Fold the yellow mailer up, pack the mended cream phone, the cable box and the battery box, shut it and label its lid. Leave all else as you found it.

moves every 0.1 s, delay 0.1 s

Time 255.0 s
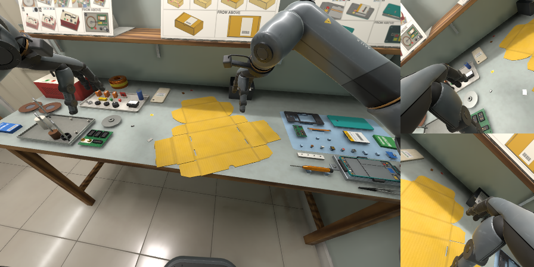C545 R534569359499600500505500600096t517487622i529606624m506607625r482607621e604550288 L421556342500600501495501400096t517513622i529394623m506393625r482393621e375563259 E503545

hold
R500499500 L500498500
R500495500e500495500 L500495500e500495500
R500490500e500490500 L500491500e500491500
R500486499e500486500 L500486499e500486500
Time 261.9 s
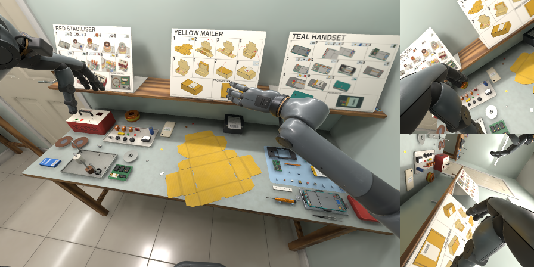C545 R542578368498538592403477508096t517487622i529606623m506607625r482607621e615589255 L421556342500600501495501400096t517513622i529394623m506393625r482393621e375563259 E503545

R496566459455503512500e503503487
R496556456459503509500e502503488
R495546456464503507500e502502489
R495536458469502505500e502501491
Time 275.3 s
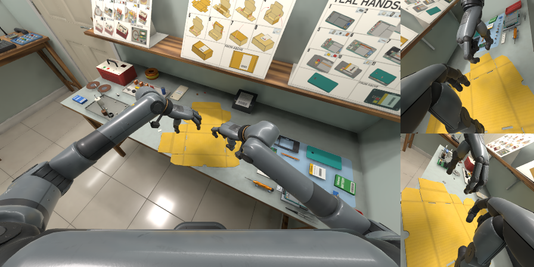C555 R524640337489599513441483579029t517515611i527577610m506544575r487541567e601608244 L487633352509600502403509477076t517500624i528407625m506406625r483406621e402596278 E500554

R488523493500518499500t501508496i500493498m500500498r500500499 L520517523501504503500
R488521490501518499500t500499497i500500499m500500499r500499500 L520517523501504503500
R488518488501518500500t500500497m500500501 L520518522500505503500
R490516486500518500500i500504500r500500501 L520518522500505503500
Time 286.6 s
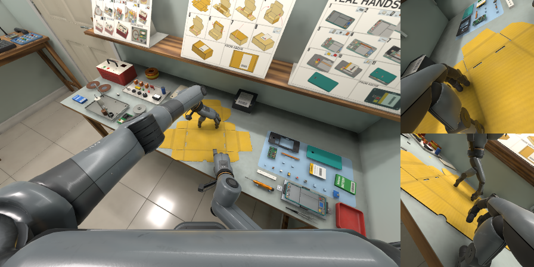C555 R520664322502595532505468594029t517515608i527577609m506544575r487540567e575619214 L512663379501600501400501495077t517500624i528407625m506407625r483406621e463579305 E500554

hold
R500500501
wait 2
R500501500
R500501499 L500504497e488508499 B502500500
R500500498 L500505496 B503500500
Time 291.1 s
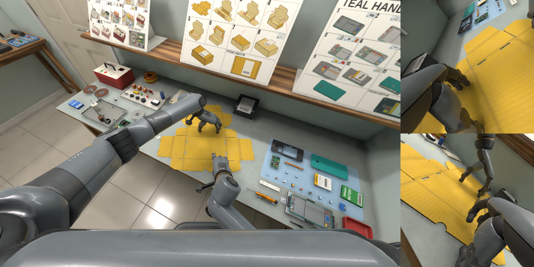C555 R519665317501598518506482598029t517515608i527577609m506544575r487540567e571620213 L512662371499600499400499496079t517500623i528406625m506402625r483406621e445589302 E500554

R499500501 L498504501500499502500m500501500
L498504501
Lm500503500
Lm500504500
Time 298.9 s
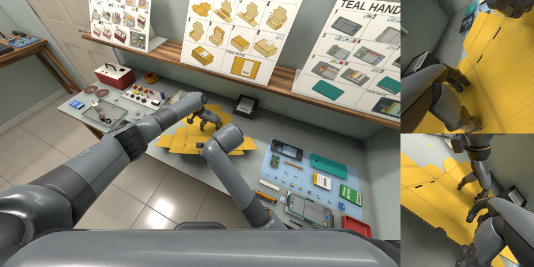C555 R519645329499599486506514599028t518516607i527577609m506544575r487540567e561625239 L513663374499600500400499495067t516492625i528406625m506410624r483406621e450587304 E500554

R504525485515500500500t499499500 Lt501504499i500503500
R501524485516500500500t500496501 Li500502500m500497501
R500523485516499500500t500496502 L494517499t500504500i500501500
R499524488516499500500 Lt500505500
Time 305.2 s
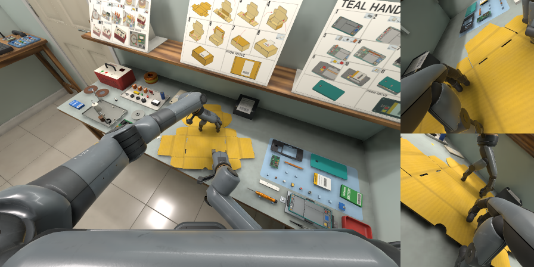C555 R519666322501599514505486599029t517515608i527578609m506544575r487540567e570621219 L513663374501600500400501495075t516498623i528405625m506408623r483406621e449588303 E500554

R501491509497500501500
R501489510495500501500
R501487510494500500500t499503499
R501486512494500500500
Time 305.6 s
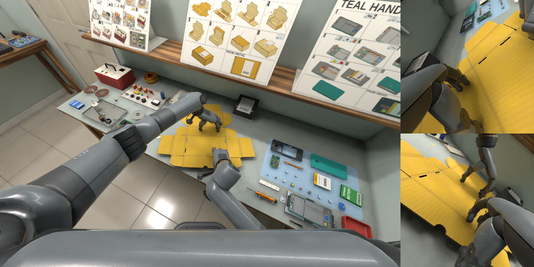C555 R519662323500600509505491599030t517514608i527577609m506544575r487540567e569622221 L513663374501600500400501495075t516498623i528405625m506408623r483406621e449588304 E500554

R501485513494500500500
R501484514493500500500
R501484515493500500500
R501484516493500500500t499504499
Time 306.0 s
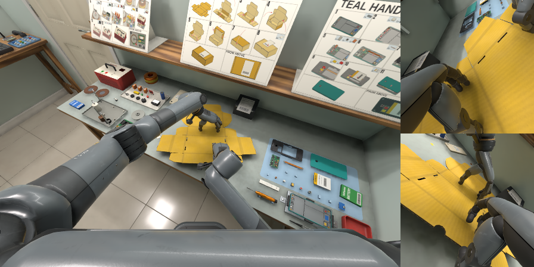C555 R519655325500600500505500600030t517514608i527577609m506544575r487540567e566623227 L513663375501600500400501495075t516498623i528405625m506408623r483406621e450588304 E500554

R502485516493500500500 L497518498
R502485517493500500500t500505498
R502486517492500500500
R502487517492500501500t500506498
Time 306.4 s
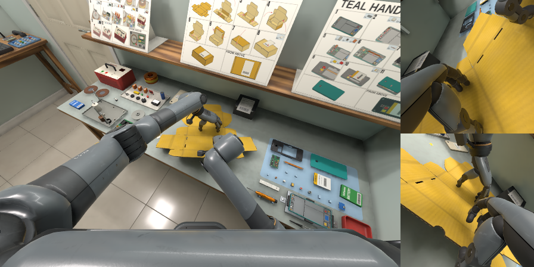C555 R520647328500600490505510599030t517514608i527577609m506544575r487540567e562625236 L513663375501600500400501495075t516498623i528405625m506408623r483406621e450588304 E500554

R501489517493500501500
R501491516494500500500
R502492515495500500500
R502495513496501500500
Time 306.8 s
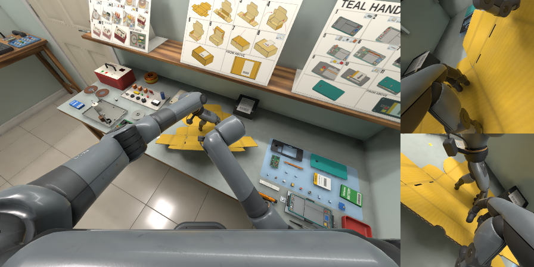C555 R520641332499598480504520598029t517515608i527577609m506544575r487540567e558624246 L513663375501600500400501495075t516498623i528405625m506408623r483406621e450588304 E500554

R501498511497501500500
hold
hold
hold
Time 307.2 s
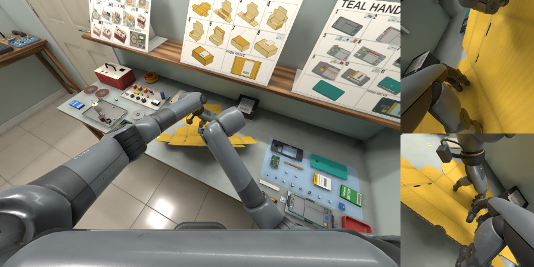C555 R520638334499597476505524597028t517516607i527577609m506544575r487540567e556624250 L513663374501600500400501495075t516498623i528405625m506408623r483406621e450588304 E500554

R504514497505500500500e521501486
R506524488511500499500t501503499e540501470
R507529483513500499500e538499461
R507530483513500500500 L497518498
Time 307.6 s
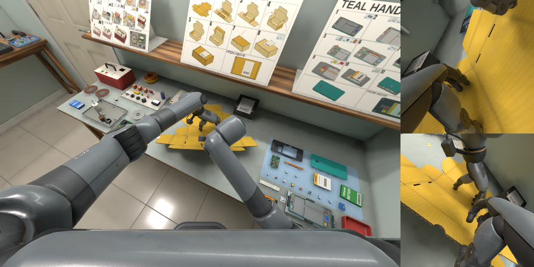C555 R521642331500599484505516599028t518516607i527577609m506544575r487540567e564624244 L513663374501600500400501495075t516498623i528405625m506408623r483406621e450588304 E500554

R505528486514500500500t498502500
R502525489515499500500
R501523488515499500500
R501522487516500500500t498500500
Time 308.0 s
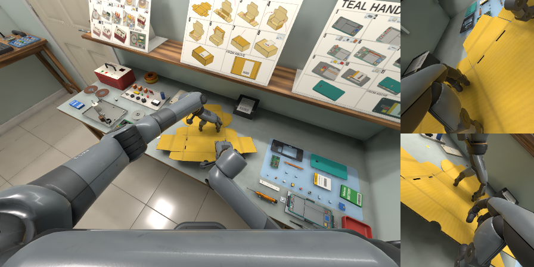C555 R522653324501600506505494600027t518517607i527577609m506544575r487540567e574622226 L513663374501600500400501496075t516498623i528405625m506408623r483406621e450588303 E500554

R500525491516500500500t500498500
R499527495515499500500
R499519498509499501500
hold
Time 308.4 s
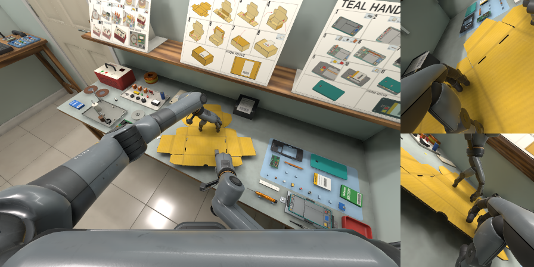C555 R522663320502595530505470595027t517516607i527577609m506544575r487540567e577618213 L513663374501600500400501496075t517498623i528405625m506408623r483406621e450588303 E500554

hold
hold
hold
R500503512500500500500
R499503522
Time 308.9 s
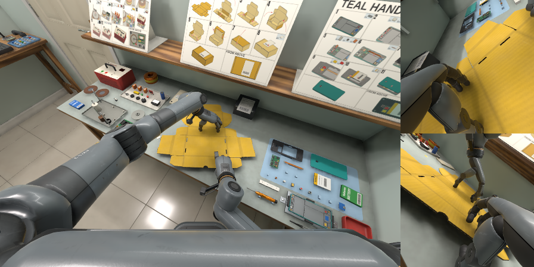C555 R522664319501595532505468595028t517516607i527577609m506544575r487540567e577618212 L513663374501600500400501496075t517498623i528405625m506408623r483406621e450588303 E500554

R499498525
R500490523499500499500
R502478520495500500500e499505520
R502467519491500500500t500499500e498506525 L496517498
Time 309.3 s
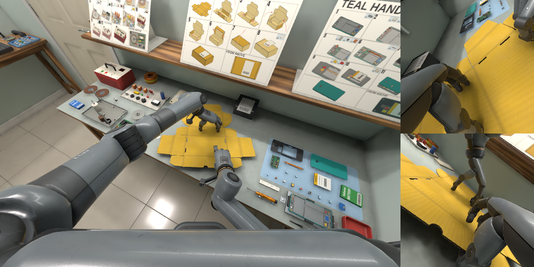C555 R521662328502595532505468595028t517516607i527577609m506544575r487540567e575620219 L513663374501600500400501496075t517498623i528405625m506408623r483406621e450588303 E500554

R502463525487501500500e491507535
R502464529483501500500e485507546
R502466533482500500500t500501500 L497518498
R502469536482500500500e480500562
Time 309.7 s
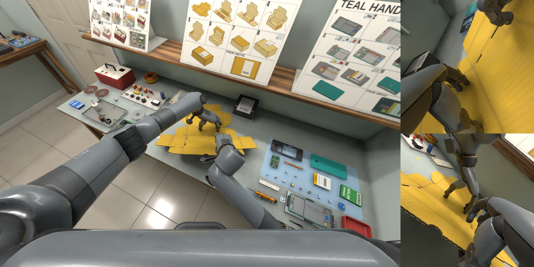C555 R522647335501599515506485599030t517514608i527577609m506544575r487540567e572623233 L513663374501600500400501495075t516498623i528405625m506408623r483406621e450588304 E500554

R502473539481500501500t500502500e489491570
R502477540482500501500e491485566
R502485527489500500500e492488541
R501497509497500500500
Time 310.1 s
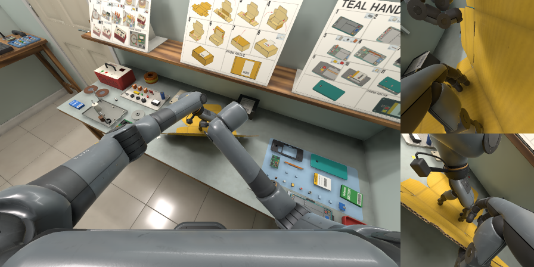C555 R522634348500599488505512599029t518515608i527577609m506544575r487540567e566620261 L513663374501600500400501496075t516499623i528405625m506408623r483406621e450588303 E500554

R501510489506500500500t499501499
R500519475513500500500e511513452 L496517497
R499527469516500500500e514511440
R499532469517500499500t500501499
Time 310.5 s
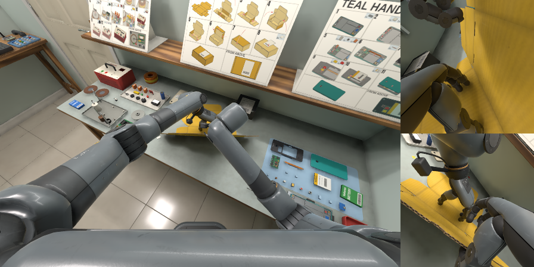C555 R522636344500600495505505600028t517515608i527577609m506544575r487540567e568622254 L513663374501600500400501496075t516498623i528405625m506408623r483406621e449588303 E500554

R499537473517500499500
R500541477516500500500
R500546483515499500500 L497517498
R500548488512499500500t500499500
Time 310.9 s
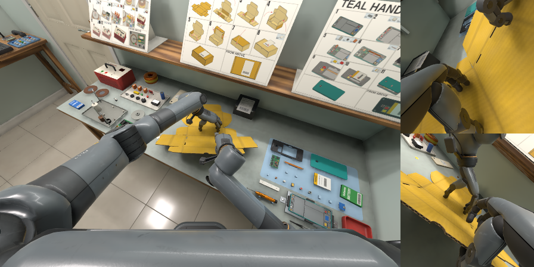C555 R522651333502598521506479598027t517516607i527577609m506544575r487540567e575622229 L513663374501600500400501495075t516498623i528405625m506408623r483406621e449588303 E500554

R500533494507499500500
R500514501
R500505503
hold
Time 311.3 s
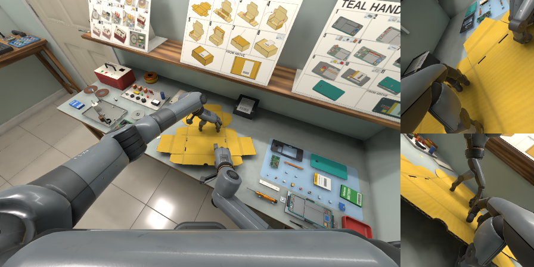C555 R522663329502594533504467594028t517516607i527577609m506544575r487540567e576620221 L513663374501600500400501495075t517499623i528405625m506408623r483406621e449588303 E500554

L497515498
Rt501499500 L496505500499500505500
L495493501499500506500
Ri500500501 L492486492501500505500t500502500i500501500
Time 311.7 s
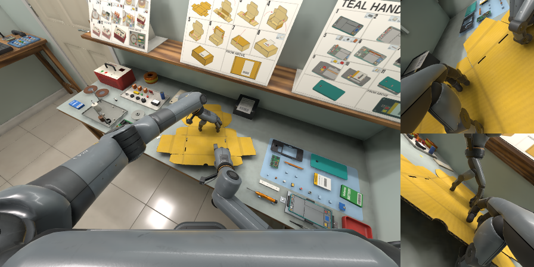C555 R521663328502594533504467594029t517515608i527577609m506544575r487540567e576620220 L512663374500600500400500495076t517499623i528405625m506406623r483406621e448588303 E500554

L489482479503500502500
L484485467504500501500
L483489463504500501500
Rt499500500 L487501470502501500500
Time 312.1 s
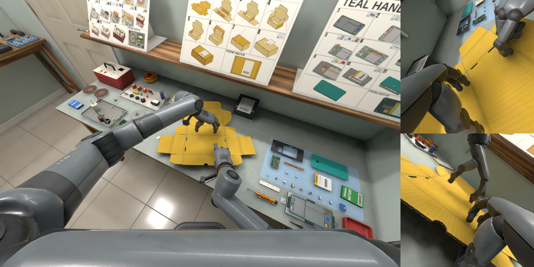C555 R521663328502594533504467594029t518515608i527578609m506544575r487540567e576620220 L507656365495600504400495495078t516501623i528406625m506406624r483406621e430591298 E500554

R501501501 L493513480
L497518485500500500500
L497516487
L497510491
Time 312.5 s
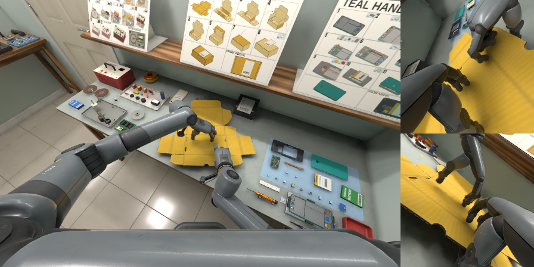C555 R521663328502595532504468594029t517515608i527577609m506544575r487540567e576620219 L503660355495600506400495495078t516501623i528406625m506406624r483406621e420595291 E500554

Li500501500
hold
Li500503500
hold
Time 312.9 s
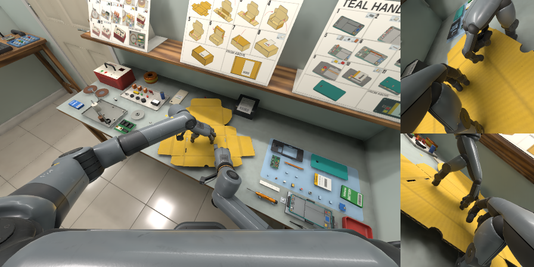C555 R522664328502594533504467594030t517514608i527577609m506544575r487540567e576620220 L502661353496600507400497495079t516501623i528405624m506406624r483406621e419597290 E500554

Rt500502500 L499507498
L499510498i500503501
L499512498
Rt500502499 L499514498i500503501
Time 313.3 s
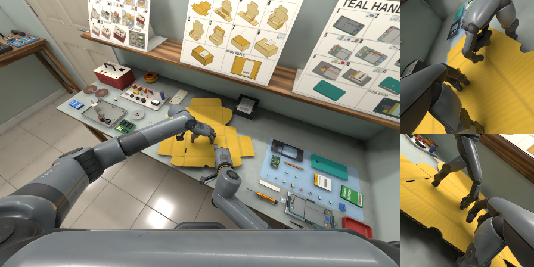C555 R522664328502594533504467594030t517514609i527577609m506544575r487540567e576620220 L503662353497600507400497495078t516501623i528405624m506406624r483406621e419597290 E500554

L498515498i500503501
Rt501502498 L498516498
L498516498
Rt501502497 L498518498
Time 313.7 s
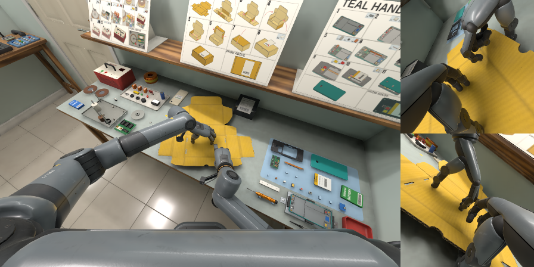C555 R522664329502594533504467594030t517515609i527577609m506544575r487540567e576620220 L503663354499600507400499495078t516501623i528406625m506406624r483406621e420597290 E500554

hold
hold
Rt500501498
hold
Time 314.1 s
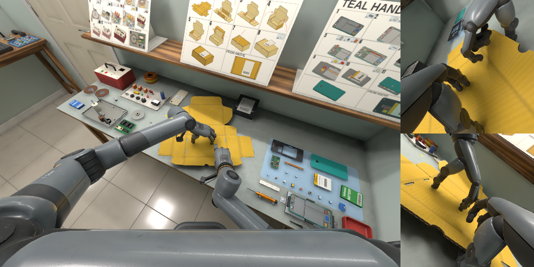C555 R522664329502594533504467594028t518516608i527577609m506544575r487540567e576620221 L503663354500600507400501495077t516501623i528408625m506406624r483406621e420598290 E500554

Li500500501
R502492507494502501500t500500498 L497519498
R505482515488505501500 L497520498
R506481524486508501500e486508531
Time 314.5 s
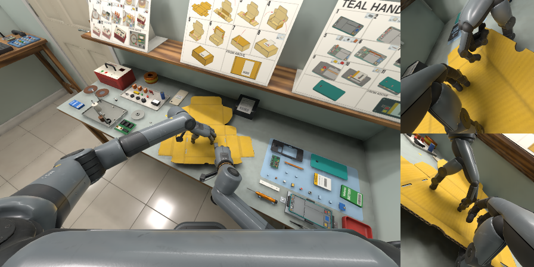C555 R522662331502596528507472596028t518516608i527577609m506544575r487540567e576621222 L503663354501600507400501495077t516501623i528407625m506406624r483406621e420598290 E500554

R505486531486510502500t499500498e480508539
R506494535486512502500e477506543 Li500499500
R506502536487512502500e485501547
R505509531489509502500e492498541 L498521498
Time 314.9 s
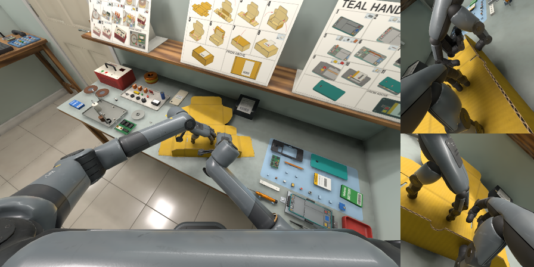C555 R524657342501600509522491597028t517516607i527577609m506544575r487540567e568624237 L503663354501600507400501495078t516501623i528407625m506406624r483406621e420598290 E500554

R505513524492506501500e498496531
R504511515495503500500t500499499e502497518
R504507508498502500500e502499508
hold
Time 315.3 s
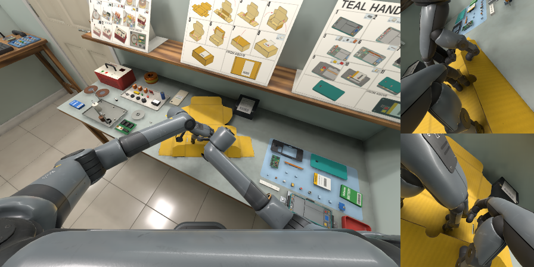C555 R525660349500600499529501596030t516515608i527577609m506544575r487540567e567622251 L503663355501600507400502495078t516501623i528406625m506406624r483406621e420598291 E500554

hold
L498522498
Rt501501498 Li500499500
R503505504500500499500t502502498
R503503501501499499500
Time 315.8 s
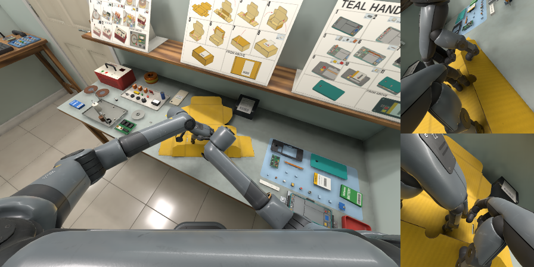C555 R525659349499600499529501596030t516514608i527577609m506544575r487540567e567622251 L503663355501600507400502495078t516501623i528406625m506406624r483406621e420598291 E500554

R503496494503496499500
R503488486504492499500 Lt501499501
R504483482503488499500
R506482483502484500500t500499499
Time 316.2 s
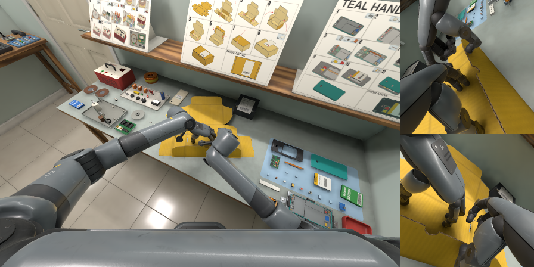C555 R525654344500600505520495598027t518517607i527577609m506544575r487540567e571622246 L503663354501600507400501495078t517501624i528407625m506406624r483406621e420598290 E500554

R508483491500482500500
R512484499498482500500t499498500
R514484504497482500500t499498501
R514484505497482500500 Lt500499500
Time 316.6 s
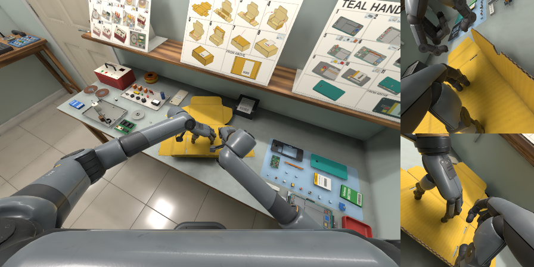C555 R528646339499600506493494600027t518517607i527577609m506544575r487540567e581620242 L503663354501600507400501495078t517501624i528407625m506406624r483406621e420598290 E500554

R514484505497483500500
R514484505498483500500 Li500498500
R510489504498488500500
R504496504499495501500
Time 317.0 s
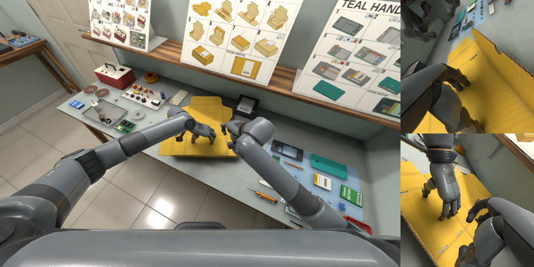C555 R534638340499600503468497595029t517515608i527577609m506544575r487540567e592614245 L503663354501600507400501495078t517501624i528407625m506406624r483406621e420598290 E500554

Lt500498499
hold
hold
hold
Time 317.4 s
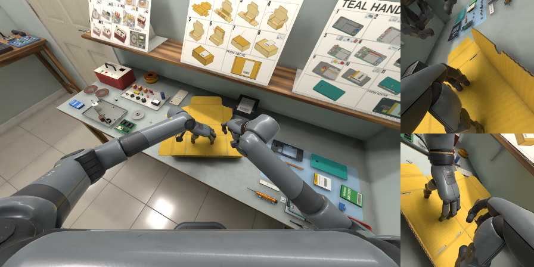C555 R534637340498600503466497594029t517515608i527577609m506544575r487540567e594613246 L503663354501600507400501495078t517501623i528406624m506406624r483406621e420598290 E500554

R502503503 Li500499501
R503503503 Lt500499501
hold
hold
hold
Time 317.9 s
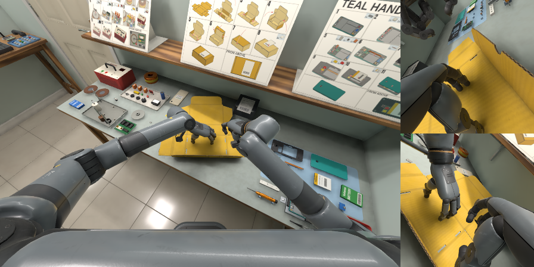C555 R534637340498600503466497594029t517515608i527577609m506544575r487540567e594613246 L503663354501600507400501495077t517500623i528406625m506406624r483406621e420598290 E500554

L498522498
Rt501500500i500501500
Rt517507504i501513504m500501509r500499502
Rt540530501i503534505m500517537r500500520 Lt500501500i500498500
Rt550553488i505549498m500564548r498532549
Rt534567471i505546487m500598523r493584541
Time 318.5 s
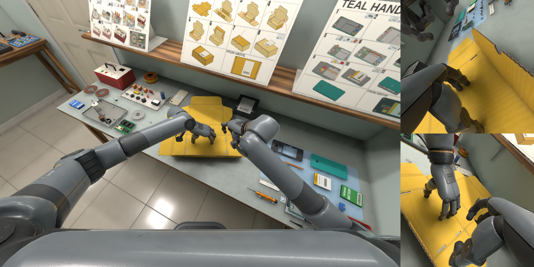C555 R534637340498600503466497594029t535523612i528591614m506544588r487539572e594613246 L503663354501600507400501495077t517500624i528407625m506406624r483406621e420598290 E500554

Rt504563464i503529485m500592490r491600509
Rt487541474i502514489m500552476r493574483
Ri501508493
Rm500505495r499509491
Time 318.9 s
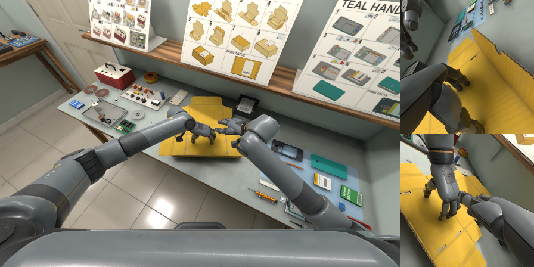C555 R534637340498600503466497594030t567597577i533638601m506648607r479635606e594613246 L503663354501600507400501495077t517500624i528407625m506406624r483406621e420598290 E500554

Rt496502499m500502498 L498516498i500497499
R501503503t498501500r500502497 L499497499
L499477500499500506500
Rr500503497 L492464505500497502500i500501500
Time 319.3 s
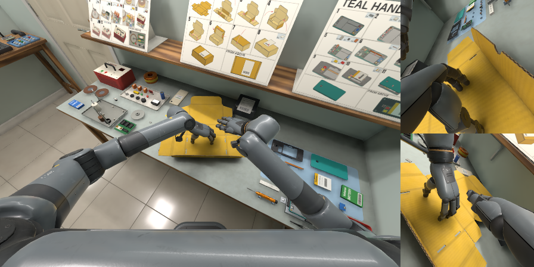C555 R534638340498600503466497594028t558603574i533643597m506653602r478642600e593613244 L502662353499600505400499495079t517500624i528404624m506406624r483406621e419597289 E500554

L478466507500494499500i500502500
Rr500503497 L464475510500492496500
R495501497499501499500r500502497 L456481514500490494500
R484506491495504498500 L454484516499490493500
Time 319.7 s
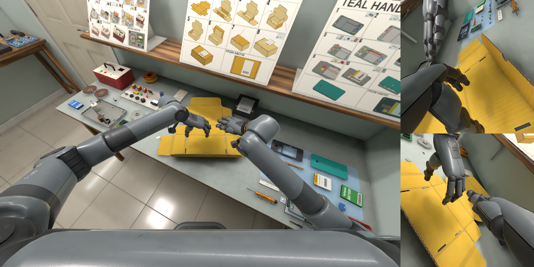C555 R534637340498600503466497594028t558603574i533643597m506653602r478645597e593613245 L493648356500600505401500487078t517501624i528405624m506406624r483406621e410593288 E500554

R473509482492506497500 L454485516499490492500
R466510474490508496500r500501498 L455485515500489492500
R464512473489510496500r500501498 L455488515500489494500
R467518479488509496500r500502497 L457497518501490495500
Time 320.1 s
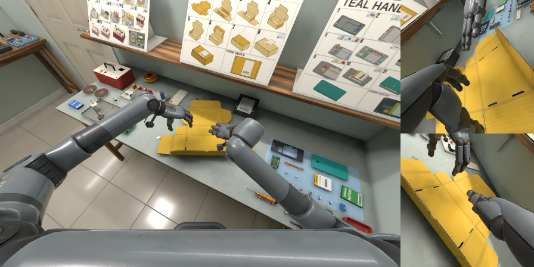C555 R524641332502600491474509596028t558603574i533643597m506653602r478643599e586617247 L474641362511599506405512471078t517501624i528406624m506406624r483406621e399590280 E500554

R473524488487508497500e474506514 L458507522501490496500
R479527494488507498500r500503497 L458513524501490498500
R485526497491505499500 L459514525502490498500
R492524498494503499500r500503497 L459514523502490498500
